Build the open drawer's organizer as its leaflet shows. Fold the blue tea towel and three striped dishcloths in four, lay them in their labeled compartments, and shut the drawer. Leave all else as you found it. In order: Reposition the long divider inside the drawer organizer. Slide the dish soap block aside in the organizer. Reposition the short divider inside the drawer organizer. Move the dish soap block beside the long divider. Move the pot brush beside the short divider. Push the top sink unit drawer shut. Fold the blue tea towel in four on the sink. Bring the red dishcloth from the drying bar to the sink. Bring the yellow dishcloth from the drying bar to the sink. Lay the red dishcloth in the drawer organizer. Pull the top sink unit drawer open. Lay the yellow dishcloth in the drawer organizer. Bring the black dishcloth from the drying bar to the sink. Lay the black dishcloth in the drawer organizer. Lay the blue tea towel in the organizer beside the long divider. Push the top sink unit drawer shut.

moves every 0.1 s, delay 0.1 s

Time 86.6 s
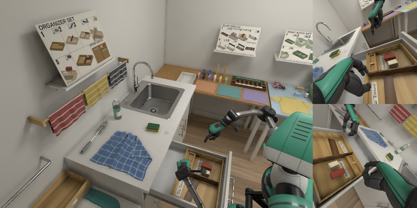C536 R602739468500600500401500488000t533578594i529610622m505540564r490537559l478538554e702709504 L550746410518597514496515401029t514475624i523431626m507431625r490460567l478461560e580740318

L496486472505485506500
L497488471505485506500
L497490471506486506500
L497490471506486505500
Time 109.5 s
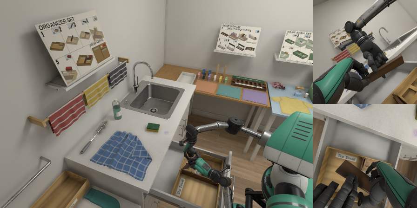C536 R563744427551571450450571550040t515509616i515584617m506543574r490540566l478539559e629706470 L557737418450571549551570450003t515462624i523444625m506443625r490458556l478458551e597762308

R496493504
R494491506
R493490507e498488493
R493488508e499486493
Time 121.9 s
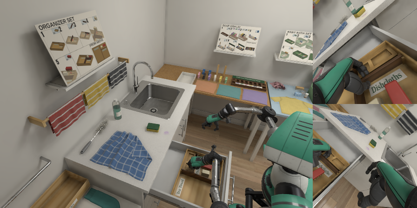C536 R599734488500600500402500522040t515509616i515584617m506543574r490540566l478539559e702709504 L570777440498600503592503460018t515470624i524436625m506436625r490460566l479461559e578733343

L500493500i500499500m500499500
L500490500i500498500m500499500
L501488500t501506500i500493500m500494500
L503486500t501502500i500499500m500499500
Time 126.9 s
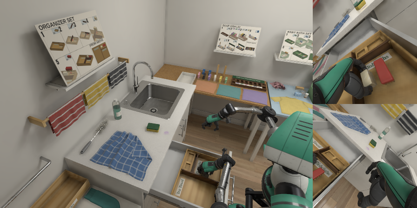C536 R599734488500600500402500522040t515509616i515584617m506543574r490540566l478539559e702709504 L588779431500600500595500469046t515484624i523424625m506424625r490460561l479461555e579736344

hold
L500498500i500506499r500499497l500499498
L500495500
L500490500
L501484500r500499499l500499499
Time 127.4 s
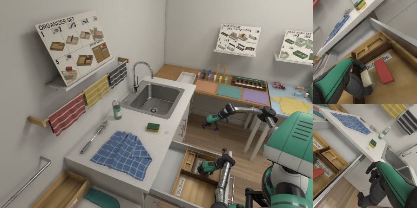C536 R599734488500600500402500522040t515509616i515584617m506543574r490540566l478539559e702709504 L588779431500600500595500469046t515484625i524424625m506424626r490459558l479460552e579736344

L501478500500501499500
L500475500
L498476501500503500500r499499499l500499499
L496479502500506500500
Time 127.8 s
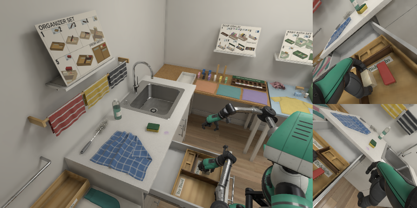C536 R599734488500600500402500522040t515509616i515584617m506543574r490540566l478539559e702709504 L588769431500600500595500468046t515484625i524424625m506424626r490458557l478459551e578732344

L494485502500510500500e496489493
L492490503500513500500
L490494504500515500500
L489495504500517500500
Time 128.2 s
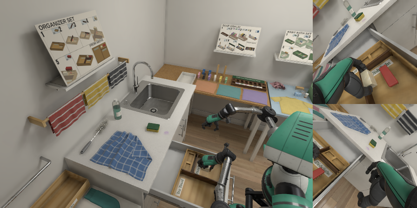C536 R599734488500600500402500522040t515509616i515584617m506543574r490540566l478539559e702709504 L586764432500600500590500456046t515484625i524424625m506424626r490457556l478458551e577729342

L489496504500518500500
L489496504500518500500
L489496504500517500500
L489496504501517500500
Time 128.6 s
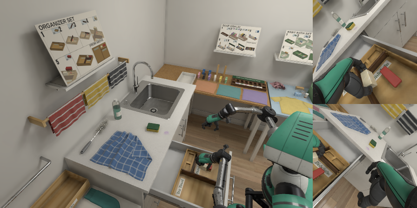C536 R599734488500600500402500522040t515509616i515584617m506543574r490540566l478539559e702709504 L581763434500600499576500435046t515484625i524424625m506424626r490457556l478458551e576728336

L489497504501518499500
L490497504500518499500e499496491
L489497504500517500500
L489497504500517500500
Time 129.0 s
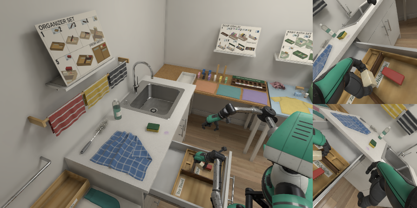C536 R599734488500600500402500522040t515509616i515584617m506543574r490540566l478539559e702709504 L577761436501600499557499418046t515484625i524424625m506424626r490457556l478458551e575727333

L489498504500518500500
L489499505501518500500
L489500505501518500500
L489501505500518500500
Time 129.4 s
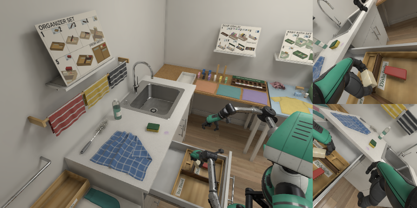C536 R599734488500600500402500522040t515509616i515584617m506543574r490540566l478539559e702709504 L572761438500600499534499406046t515484625i524424625m506424626r490457556l478458551e575727332

L488501505500517500500
L488502505500517500500
L488502504500518500500
L489501504501518500500
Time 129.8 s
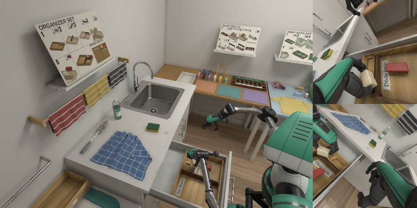C536 R599734488500600500402500522040t515509616i515584617m506543574r490540566l478539559e702709504 L567761441500600499509499400046t515484625i524424625m506424626r490457556l478458551e575727334

L489501504501518500500
L489502505500517500500
L489503505500516500500
L490504504500515500500
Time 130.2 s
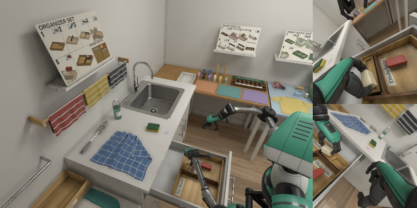C536 R599734488500600500402500522040t515509616i515584617m506543574r490540566l478539559e702709504 L562762443500600500483500401046t515484625i524424625m506424626r490457556l478458551e576728340

L493507503500513500500
L496510502500510500500e502499511
L498512500500507500500
L499511500500504501500
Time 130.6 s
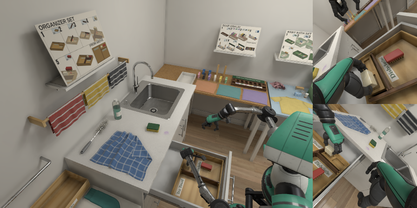C536 R599734488500600500402500522040t515509616i515584617m506543574r490540566l478539559e702709504 L559765445500600500465500406046t515484625i524424625m506424626r490457556l478458551e577729346

L499511500500502500500
L500507500500502500500
L500503499
hold
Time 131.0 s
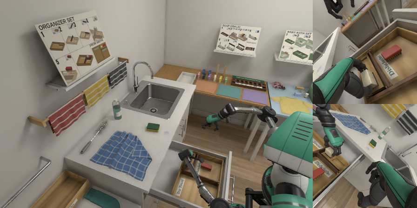C536 R599734488500600500402500522040t515509616i515584617m506543574r490540566l478539559e702709504 L559770445500600500460500408046t515484625i524424625m506424626r490457556l478458551e578730347

L500500500
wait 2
L500500500
L500501500500499500500
L500503500
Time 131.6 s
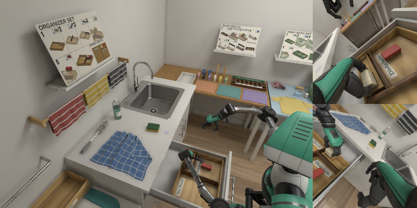C536 R599734488500600500402500522040t515509616i515584617m506543574r490540566l478539559e702709504 L559770445500600500460500408046t515484625i524424625m506424626r490457556l478458551e578730347

L500504500
L500504500
L501504500
L501504500
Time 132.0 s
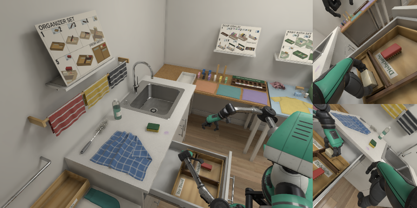C536 R599734488500600500402500522040t515509616i515584617m506543574r490540566l478539559e702709504 L559772445500600500461500408046t515484625i524424625m506424626r490457556l478458551e578731347

L500504500t502487498
L500504500
L501504500
L501503500
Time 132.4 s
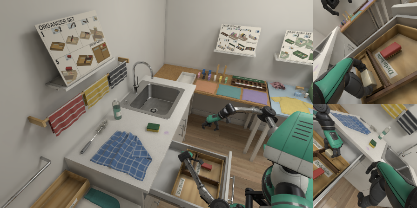C536 R599734488500600500402500522040t515509616i515584617m506543574r490540566l478539559e702709504 L559774445500600500461500408045t516484625i524424625m506424626r490457556l478458551e578732347

L500502500
L500503500
L500500500
Lt500487498
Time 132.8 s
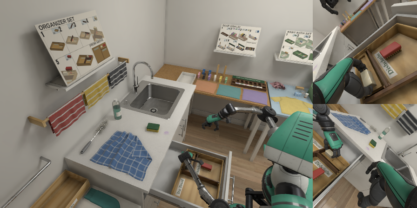C536 R599734488500600500402500522040t515509616i515584617m506543574r490540566l478539559e702709504 L559774445500600500461500408045t516484624i524424625m506424625r490457556l478458551e579732347

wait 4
Lt500488498
Lt500494500i500503500m500503500
Lt501500500i500499500m500499500
L500499500t500501500
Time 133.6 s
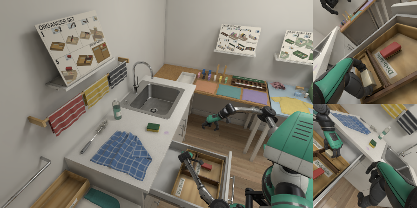C536 R599734488500600500402500522040t515509616i515584617m506543574r490540566l478539559e702709504 L559774445500600500461500408046t515485625i524424625m506424626r490457556l478458551e579732347

Lt500501500i500498500m500498500
Lt500502500i500498500m500498500
Lt500503500i500497500m500497500
hold
Lt500501500i500498500m500498500r500500503l501502503
Lt500499500r500501504l500501503
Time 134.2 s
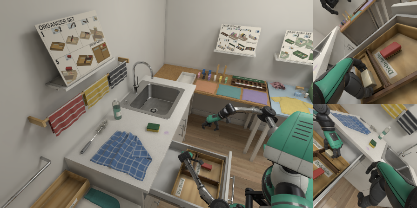C536 R599734488500600500402500522040t515509616i515584617m506543574r490540566l478539559e702709504 L559774445500600500461500408054t516489625i524420625m506420626r490457556l478458551e579732347

Lr500502507l501502505
Ll500501503
Lt499500500r500499503
Lr500500502l500500502
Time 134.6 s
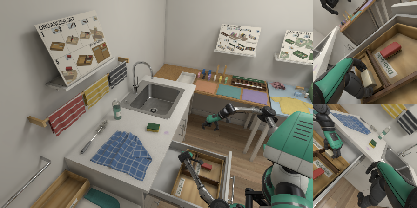C536 R599734488500600500402500522040t515509616i515584617m506543574r490540566l478539559e702709504 L559774445500600500461500408054t516488625i524419625m506419626r490460563l478460556e579732347

L500499499r500500502
L500496499
L500492500r500501501l501500502
L500488500t500499500l501501502
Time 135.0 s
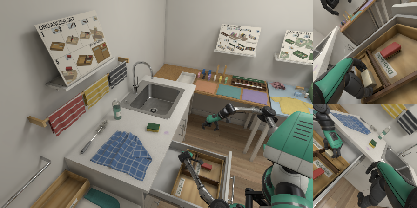C536 R599734488500600500402500522040t515509616i515584617m506543574r490540566l478539559e702709504 L559773445500600500461500408054t515488625i524419625m506419626r490459565l478460558e578732347

L503486500l501500501
L506485500i500501500m500501500l500500501
L512487501500501500500t500497500i500502500m500502499
L519491501t500492499i499504500m500504499r500499498l500500499
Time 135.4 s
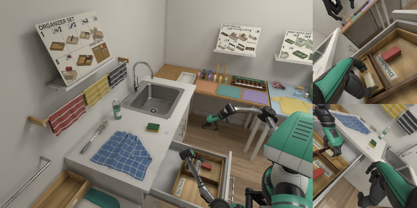C536 R599734488500600500402500522040t515509616i515584617m506543574r490540566l478539559e702709504 L560768445500600500460500408053t515487625i524419625m506419626r490460566l479461559e578730347

L527495502500501500500t500498500i500501500m500502500r500499500l501500500
L533498502500501500500r500500501
L537500502500502500500i501500500l500500501
L538501502i500501500e499501495
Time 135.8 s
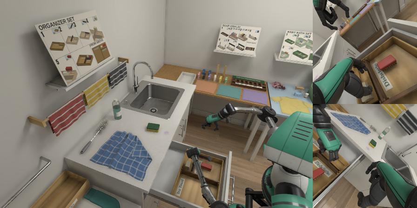C536 R599734488500600500402500522040t515509616i515584617m506543574r490540566l478539559e702709504 L572766445499600500459500409048t515484624i524421625m506422625r490460566l479461560e578731344

L536502502500502500500
L532503502
L527507502500501499500
L521510501
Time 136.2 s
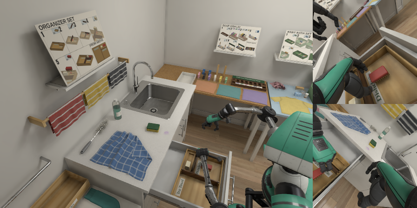C536 R599734488500600500402500522040t515509616i515584617m506543574r490540566l478539559e702709504 L588768446499600500457500410048t515485625i524422625m506422625r490460566l478461560e578733342

L514512501
L509513500
L506511500
L503508500
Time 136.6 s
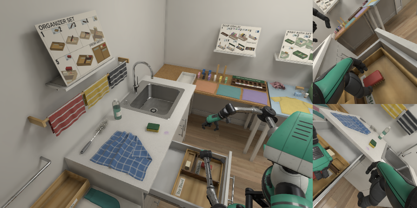C536 R599734488500600500402500522040t515509616i515584617m506543574r490540566l478539559e702709504 L592772446500600500457500410048t515485625i524422625m506422625r490460566l478461560e578735342

L501504500
hold
hold
L500500500
L501502500
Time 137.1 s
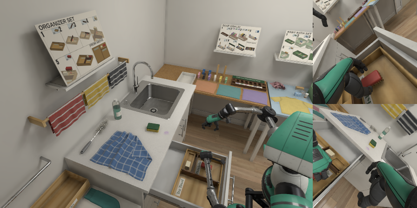C536 R599734488500600500402500522040t515509616i515584617m506543574r490540566l478539559e702709504 L593774446500600500457500410048t515485625i524422625m506422625r490460566l478461560e579736342

L501505500
L501508500
L501510500
L501510500
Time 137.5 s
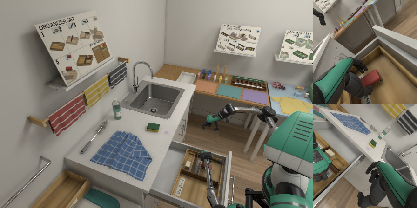C536 R599734488500600500402500522040t515509616i515584617m506543574r490540566l478539559e702709504 L593777446500600500457500410048t515485625i524422625m506422625r490460566l478461560e579738342

L500509499
L500506499
L500504500
hold
